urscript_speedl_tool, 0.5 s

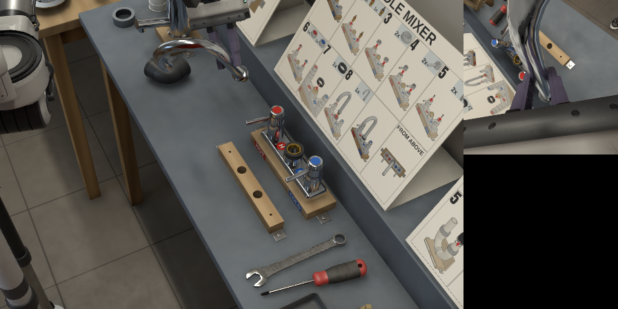R -4 885 966, 21 79 -58, -94 33 11, 22. Base. Camera 1108, 0 77 64, 100 0 0

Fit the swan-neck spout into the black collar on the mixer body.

speedl(in_tool([0.015, -0.069, 0.007, 0.18, 0.14, -1.13]), a=5)
rq_move(254)
set_base([0.000, 0.000, 0.000])
